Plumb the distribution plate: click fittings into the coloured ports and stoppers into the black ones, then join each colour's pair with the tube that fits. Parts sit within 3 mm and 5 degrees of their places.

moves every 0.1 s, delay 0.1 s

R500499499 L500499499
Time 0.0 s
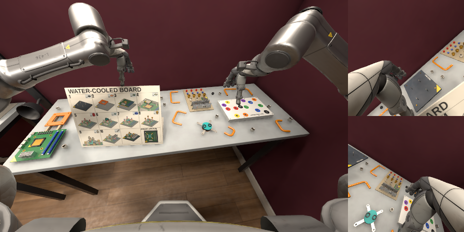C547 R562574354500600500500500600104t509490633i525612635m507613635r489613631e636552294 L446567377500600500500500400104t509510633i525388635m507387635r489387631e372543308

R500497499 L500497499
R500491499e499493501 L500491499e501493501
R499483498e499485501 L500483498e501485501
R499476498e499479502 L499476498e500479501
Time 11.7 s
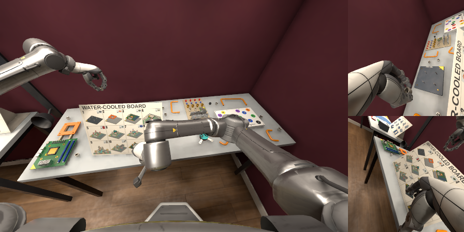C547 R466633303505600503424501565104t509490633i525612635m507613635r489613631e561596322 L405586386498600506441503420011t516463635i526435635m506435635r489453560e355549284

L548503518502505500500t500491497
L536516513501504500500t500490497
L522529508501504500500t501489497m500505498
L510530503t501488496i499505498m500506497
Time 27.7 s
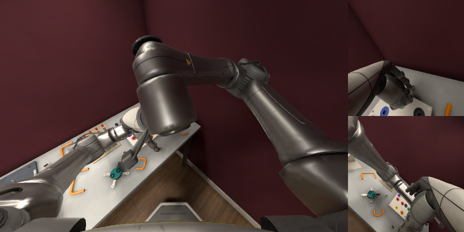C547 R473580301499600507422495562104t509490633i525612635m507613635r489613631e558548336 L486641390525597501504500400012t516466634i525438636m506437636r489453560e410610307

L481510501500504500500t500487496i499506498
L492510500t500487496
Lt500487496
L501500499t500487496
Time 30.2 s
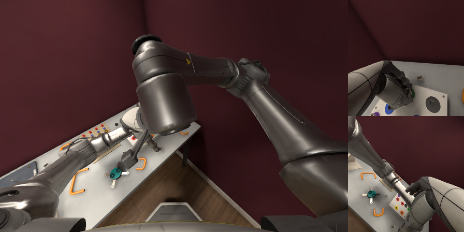C547 R473579301499600507422495562104t509490633i525612635m507613635r489613631e558548336 L478652391523597502500502400012t516466634i526438636m506437636r489453560e403612302

Lt498487496
Lt498487496m500507497
Lt498487496
Lt499490497i499505498m500505498
L501499499500498500500t500497499i500502499m500502499
L501499499500496500500t500501500i500499500m499500500
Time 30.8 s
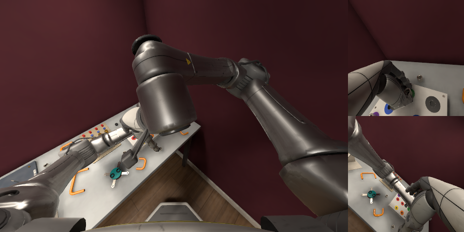C547 R473579301499600507422495562104t509490633i525612635m507613635r489613631e558548336 L478652391523597502499502400012t516466634i526438636m507437636r489453560e404612302

L501499499500496500500m500499500
Li500499500m500499500
Lt500501500i500499500m500499500
L500498499t500503500i500497500m500497500
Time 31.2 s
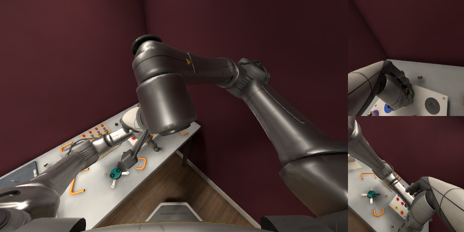C547 R473579301499600507422495562104t509490633i525612635m507613635r489613631e558548336 L478652391523597503504502400015t516468634i526437636m507436636r489453560e405613302

L500497499t499506500i500492500m500490500r500501503
L501496499500501501500i500491500m500490500r500503506
L502493500500501507500t500502500m500494500r500503507
L503491500499502513500t500499500r500502507
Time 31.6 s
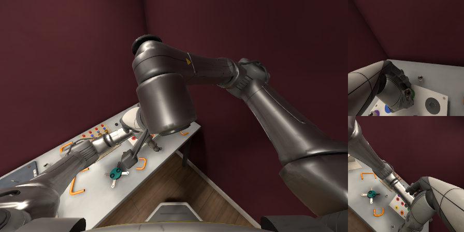C547 R473579301499600507422495562104t509490633i525612635m507613635r489613631e558548336 L478651391522597503504502400028t515473634i526430636m506427636r489455563e405613302

L504491499498503515500m500501500
L504491498497503514500r500500503
L503492491495502509500
L502494485493500504500
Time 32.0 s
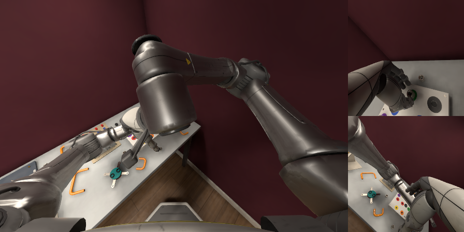C547 R473579301499600507422495562104t509490633i525612635m507613635r489613631e558548336 L478648391503600500500500400029t515472634i526427636m506427636r489457570e409608308

L500497486494500501500e499495503
L500501491
L500505496
R501500499 L501508498
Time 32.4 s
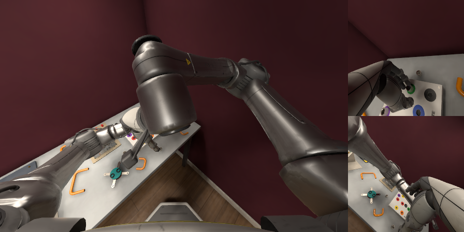C547 R473580301499600507422495562104t509490633i525612635m507613635r489613631e558548336 L478648386500600493499493400029t515472634i526427636m506427636r489457571e409606309

L501511499
L501514498m500499500
L500514497
L500513497i500497501m501497501
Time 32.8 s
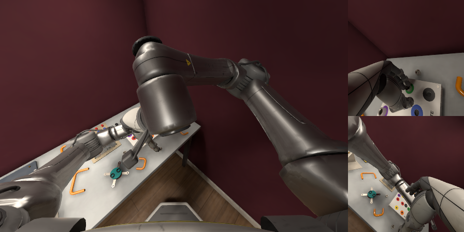C547 R473580301499600507422495562104t509490633i525612635m507613635r489613631e558548336 L479649387500600495499495400027t515472634i525429635m506429634r489457571e409607309

Lm501497501
hold
L500511497i501496502m501496502
L500502497
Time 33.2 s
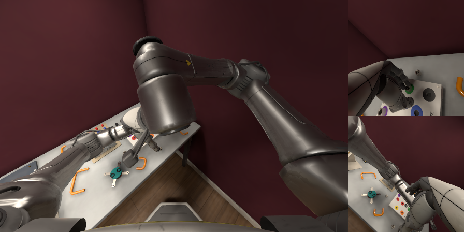C547 R473580301499600507422495562104t509490633i525612635m507613635r489613631e558548337 L479650387500600495499495400027t515472634i525429634m507429634r489457571e409608309

L503492500t500501500i501494502m501494502
L513487513500498501500i501494501m500494501
L523485525503496500500i500498500m499499500
L527491530504495500500i500502499m499502499e536488521
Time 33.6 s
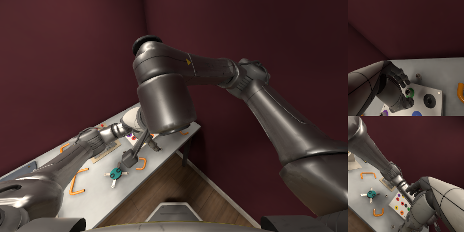C547 R473580301500600507422495562104t509490633i525612635m507613635r489613631e559548335 L482646390500600495501495400034t515473634i526423636m507422636r489457571e412606311

L526498529504495501500
L517507519504496500500
L507514508
L501511501501499500500
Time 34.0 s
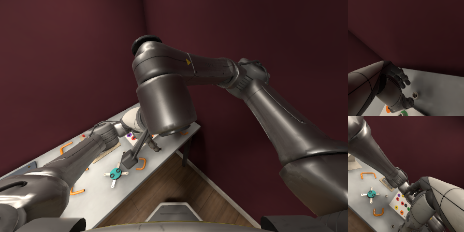C547 R473579301499600507422495562104t509490633i525612635m507613635r489613631e557548335 L490647401500600499508499400032t515473634i526425635m507425635r489457571e425603317

hold
L500499499501500500500
hold
L500500499
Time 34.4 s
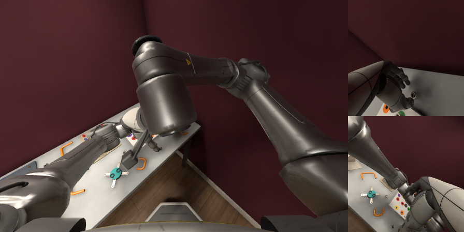C547 R473580301499600507422495562104t509490633i525612635m507613635r489613631e558548336 L491649401500600500508500400032t515473634i526425635m507425635r489457571e426604316

L501504498
L502508498
L502511498
L501513499t500498500i500501500m500502500
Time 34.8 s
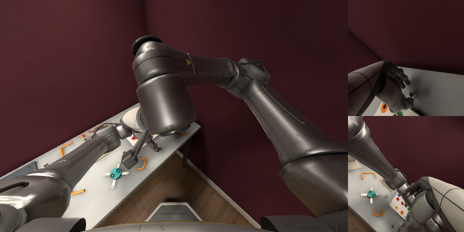C547 R473580301499600507422495562104t509490633i525612635m507613635r489613631e558548336 L491652401500600500508500400032t515473634i526425635m507425635r489457571e427605316

L500512499t501495500i500505500m500505500
L500510499t501495500
L501507499t501495500i500505500m500505500
L501504499t501495500i500505500m500505500
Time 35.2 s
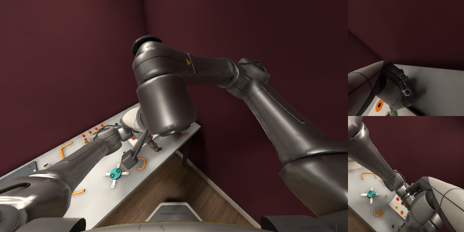C547 R473580301499600507422495562104t509490633i525612635m507613635r489613631e558548336 L491657401500600500508500400023t515468634i526430635m507429635r489457571e428607315

Lt501496500i500505500m500505500
Lt501495500i500505500m500505500
Lt500500499i500505500m500501500
Lt500499500i499501500m500501500
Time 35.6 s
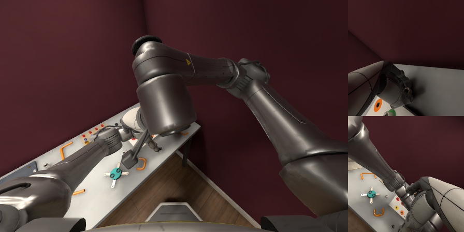C547 R473580301499600507422495562104t509490633i525612635m507613635r489613631e558548336 L492658401500600500508500400014t516465635i526436636m507434636r489457571e428607314

Lt501493498i499502499m500503498
Lt501488497i499503499m500505498r500500497
L499500498t501489497
Lt501490497r500500497
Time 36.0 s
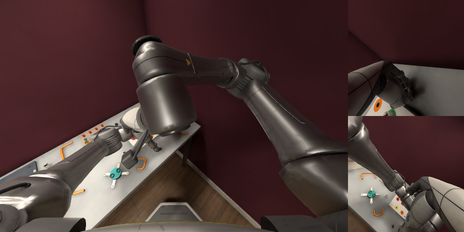C547 R473580301499600507422495562104t509490633i525612635m507613635r489613631e558548336 L492658401500600500508500400012t516463634i526436636m507434635r489457569e428607314

Lt501491498r500500497
L500499499t500492498i499504498m500506498r500500497
Lt500492498r500499497
Lt500491498r500499497
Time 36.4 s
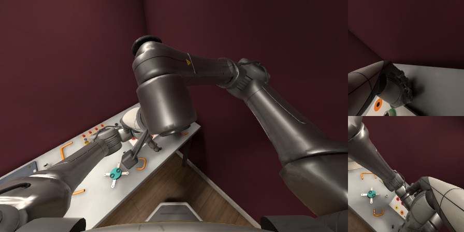C547 R473580301499600507422495562104t509490633i525612635m507613635r489613631e558548336 L491658401500600500508500400012t516464634i526436635m507435636r489457565e428607314

L500493499t501491497m499505498r500499497
L500482499e497492506
L499469499t501491497r500499498e493486509
L496456499500502500500t500491498
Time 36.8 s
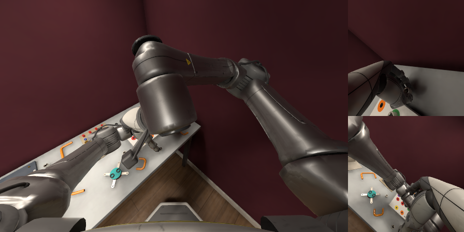C547 R473579301499600507422495562104t509490633i525612635m507613635r489613631e558548336 L491653401500600500508500400012t516463634i525436635m506435636r489455562e427606315

L483461500500504500500t500490497r500499499
L464479502500504500500t500489497i499504499m500506497r500499499
L451494503499504500500t500488496i499505499m500507497
L451498503499504500500t500487496
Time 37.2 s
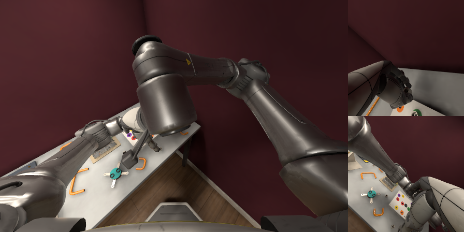C547 R473579301499600507422495562104t509490633i525612635m507613635r489613631e558548336 L480641402500600500503500400012t516463634i525436635m506435635r489454560e417601317

L462503501t500487496e472496491
L479510500500501500500t500488496i499506498
L492512499t500488496
L499506499t500488496
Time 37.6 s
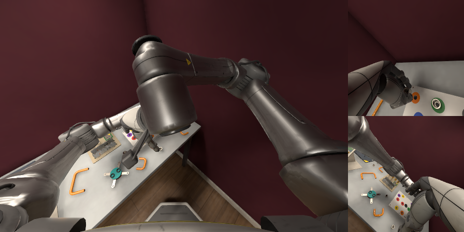C547 R473580301499600507422495562104t509490633i525612635m507613635r489613631e558548336 L467645402500600500500500400011t516463634i525436635m507435635r489454560e406600312

Lt500488496i499505498
Lt500488496
L500499499t500488496
L501502498501500500500t500488496
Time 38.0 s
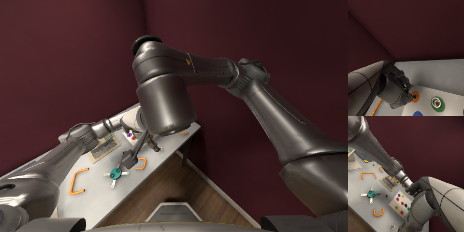C547 R473580301499600507422495562104t509490633i525612635m507613635r489613631e558548336 L467645402500600500500500400011t516463634i525436635m507435635r489454560e405601312

L501507497503500500500t500488496
L502509497t500488496
L501510498t499488496
L501509499501500501500t499488496
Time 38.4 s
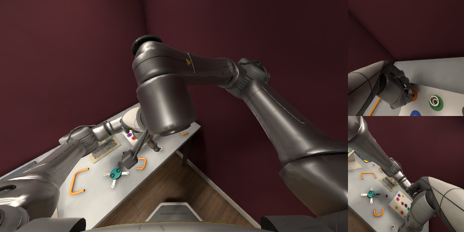C547 R473579301499600507422495562104t509490633i525612635m507613635r489613631e558548336 L467648402500600502500502400011t516463634i525436635m507435635r489454560e405603311

L501507499t499488496
L501504499t499488496
L501504499t499488496
L501503498t499488496
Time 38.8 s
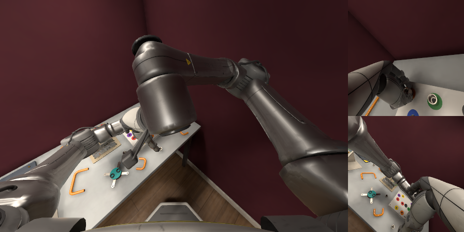C547 R473580301499600507422495562104t509490633i525612635m507613635r489613631e558548336 L467652402499600503500503400011t516463634i525436635m507435635r489454560e406605310

L500502498t499488497
L500502499t499488497
Lt499488496
Lt499487496
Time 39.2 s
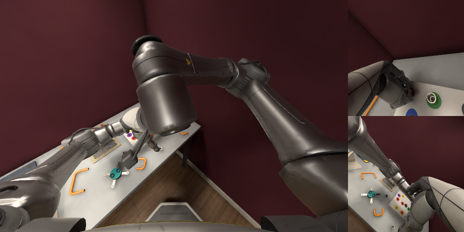C547 R473580301499600507422495562104t509490633i525612635m507613635r489613631e558548336 L467653402499600503500503400012t516464634i525436635m507435635r489454560e406605309

Lt499487496
Lt499488496
L501499499500499500500t499494498i500502499m500503498
L501499499500497500500t500500501i500501500m500501500
L501499499500496500500t500501500i500499500m500499500
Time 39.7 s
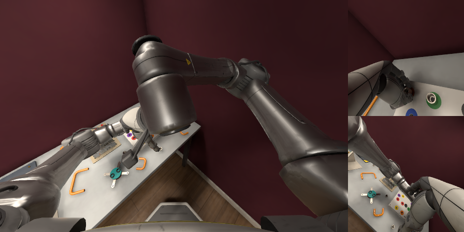C547 R473580301499600507422495562104t509490633i525612635m507613635r489613631e558548336 L467653402499600503501503400012t516464634i526436635m507435635r489454560e407605309

hold
Lt500501500i500499500m500499500
L500499499t500501500i500499500m500499500
Lt499505500i500495500m500495500r500500501
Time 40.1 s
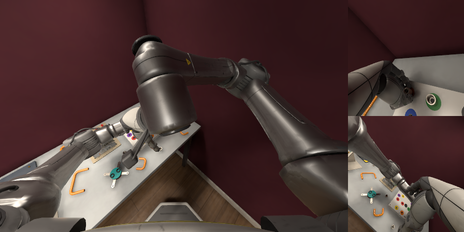C547 R473580301499600507422495562104t509490633i525612635m507613635r489613631e558548336 L467653402499600502504502400015t516465634i526434635m507433636r489454560e407606309

L500497499t499508500i500493500m500494500r500502505
L501493499500501500500t499509500r500501506
L501488500498504500500t499504500r500501506
L500486496495504500500t500500499r500501505
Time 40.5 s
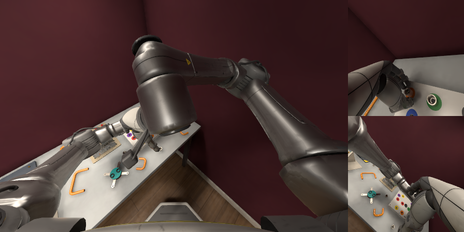C547 R473580301499600507422495562104t509490633i525612635m507613635r489613631e558548336 L467651402499600502503502400030t515473634i526428635m507427636r489455566e407605310

L500487489493502500500t500498500r500501504
L501492486494501500500r500501503
L501498489496500500500
L500503494e499499500
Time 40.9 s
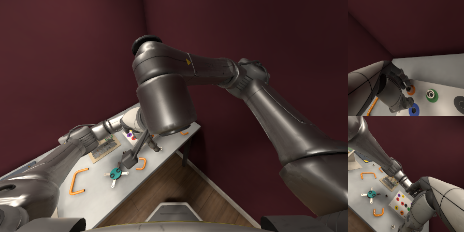C547 R473580301499600507422495562104t509490633i525612635m507613635r489613631e558548336 L467647398499600494499494400029t515472634i526427635m507427636r489456571e405602311

L501506497e501500500
L501509499e502502499
L501513499
L500514498i500498501
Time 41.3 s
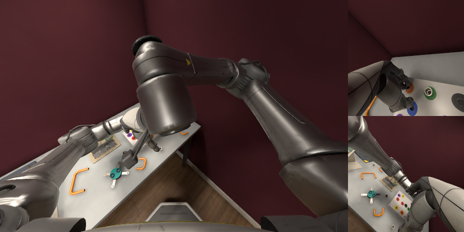C547 R473580301499600507422495562104t509490633i525612635m507613635r489613631e558548336 L467649398500600494500494400027t515472634i525429634m507429634r489457571e405602311

L500513497499500500500i500497502
L500513497i500496502m501497501
Li501495502m501496502
Li501494502m501495502
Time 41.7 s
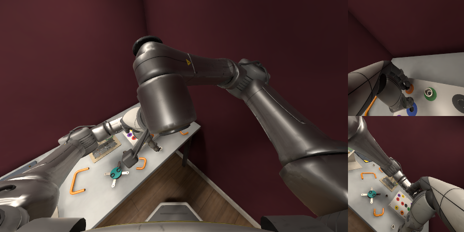C547 R473580301499600507422495562104t509490633i525612635m507613635r489613631e558548337 L467649399500600496500496400026t515472634i525430634m507429634r489457571e405603311

R500500499499500500500 Li501493502
R501501497497500501500 Lm500494502
R501502493493501504500e510506500 Li501492503
R502504488487503506500e514509499 Li502492503
R503505482481505508500e517516498 Li502491503m500494503
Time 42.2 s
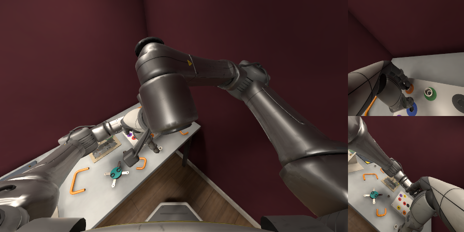C547 R473581299496600500423497564104t509490633i525612635m507613635r489613631e561551337 L467650399500600496499496400027t515472634i525430635m507428635r489457571e405603311

R503504476475507509500e521520498 Li502490502m500494502
R504501471469508511500e526523495 Lm500494502
R505496467463511512500e530529493 Li502489502
R506489464456514512500e535534491 Lm500494503
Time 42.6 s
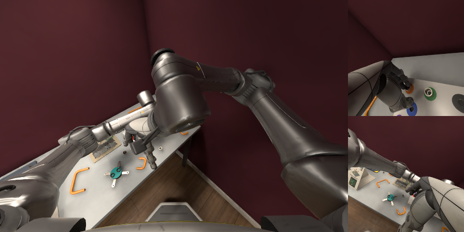C547 R473582288482593469428510569104t509490633i525612635m507613635r489613631e568557336 L467650399500600496500496400027t515472634i525430635m507427635r489457571e405603311

R507481464449516512500e538536486 Li503488503
R508471468443518511500e541538482 Lm500494503
R510461476436520509500e543540477 Li503487503
R502499501499500500500 L501501502500500500500
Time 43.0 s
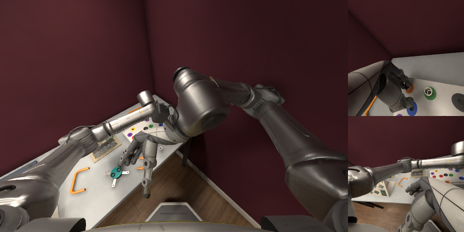C547 R474575274461561431438538568104t509490633i525612635m506613635r489613631e580568333 L467649399500600496499496400029t515472634i526428635m507426635r489457571e405603312

hold
Li502491501
Li499505499m500497501
R502500499 Li498509498m500498501
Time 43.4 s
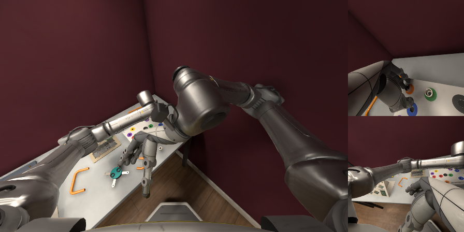C547 R474575274461560430438539568104t509490633i525612635m506613635r489613631e579568332 L467649399501600497499497400035t515472634i528417638m507425636r489457571e405603311

R501500500e498508499 Li498508498
Re494517497 Li499504499
Re492522496 Lm500499501
Re493519496
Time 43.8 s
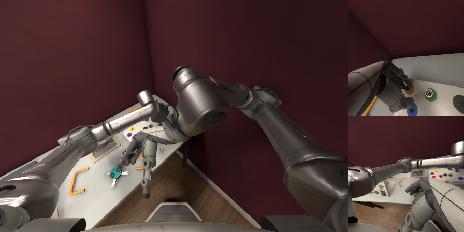C547 R474575273461560430438539568104t509490633i525612635m506613635r489613631e577571331 L467649398500600496499496400029t515472634i526426636m507426636r489457571e404603310

hold
hold
hold
Lm501499500
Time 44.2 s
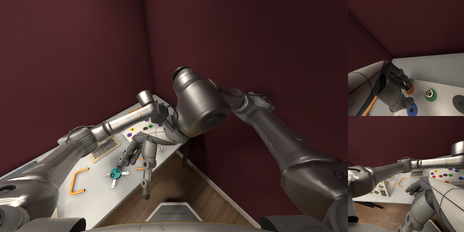C547 R474575273461560430438539568104t509490633i525612635m506613635r489613631e575575330 L467649398500600496499496400030t515472634i526427636m507426636r489457571e404603310

hold
Rr500495501
Rr499471498
Ri501500500r499437474
Rr500441447 Lm500500501
Rr504469450 Lm500500501
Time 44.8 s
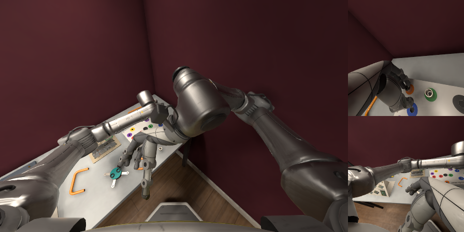C547 R474575273461560430438539568104t509490633i525612635m506613635r486559616e575575330 L467649398500600496499496400030t515472634i526426636m507426636r489457571e404603310

Rr501493473 Li500501500m500501500
Rr501498491
Rr500500494
L501497498
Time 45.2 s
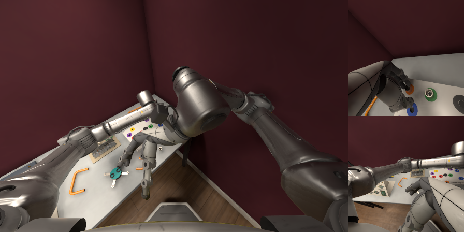C547 R474575273461560430438539568104t509490633i526612635m506613635r489542576e575575330 L467649398500600496499496400029t515472634i526427636m507426636r489457571e404603310

L501487498
L500473499499501500500
L499459499498502500500
L499451498498504499500
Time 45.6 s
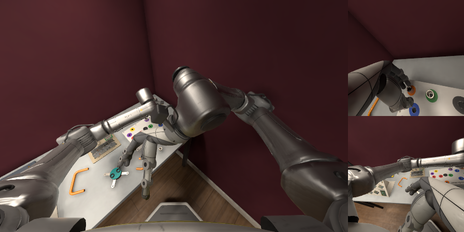C547 R474575273461560430438539568104t509490633i526612635m506613635r489543571e575575330 L467644398500600496499496400029t515472634i526427636m507427636r489457571e403601311

L499447498497505499500
L499446498497505499500e494469515
L499446498497506499500
L498447498496506499500
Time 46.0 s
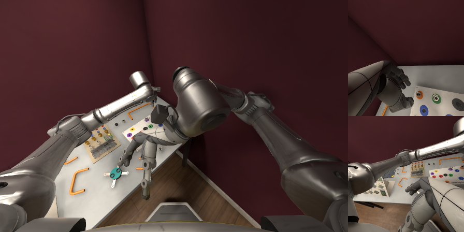C547 R474575273461560430438539568104t509490633i526612635m506613635r489543571e575575330 L466622397501600492492492401029t515472634i526427636m507427636r489457571e400590316

L498446498496505499500
L499447498497505499500
L499451498497505500500
L499458498497505500500
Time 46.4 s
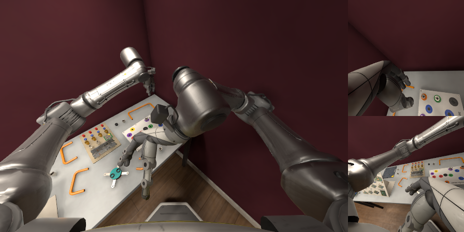C547 R474575273461560430438539568104t509490633i526612635m506613635r489543571e575575330 L465599396502599487484488402029t515472634i526427636m507427636r489457571e399577321

L500469498498503499500
L500479498499502499500
L500489499
L500497499
